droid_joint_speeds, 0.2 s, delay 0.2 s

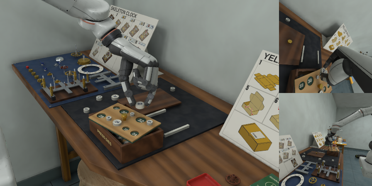R joints -8 4 118 -67 57 48, 575 -61 127, -15 -30 -94, 87 -49 1, 10, tips 21 45 177, 22 90 178, 9 62 96, -14 58 85, -30 57 77. Torso joints 469. Base. Camera 178 -754 555, 44 78 -45, 87 -49 1

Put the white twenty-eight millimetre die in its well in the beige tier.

[-0.35, -0.42, 0.48, -0.06, 0.24, 0.22, 1.00, 0.000, 0.000, 0.000, 0.000, 0.000, 0.000, 0.000, -0.001, -0.006, 0.000, 0.000, 0.000, 0.000, 0.000, 0.000, 0.000, 0.000, 0.000, 0.00]
